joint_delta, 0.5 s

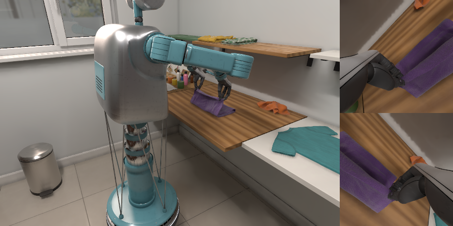R joints 82 35 -93 105 48 -75 77, 499 -120 888, -17 0 -99, 99 0 -17, 0, tips 16 37 125, 22 50 126, 5 50 125. L joints 81 34 -92 106 47 -76 78, 496 115 887, -17 0 -99, -99 -1 17, 0, tips 16 -37 125, 22 -52 126, 7 -50 125. Torso joints 314. Base. Camera -333 -988 1328, 44 80 -41, 87 -49 -2

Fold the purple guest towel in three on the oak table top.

R492435515312587546375500t504542477i495473485m500487492 L495437514315582549378500t504458478i497527486m498512493
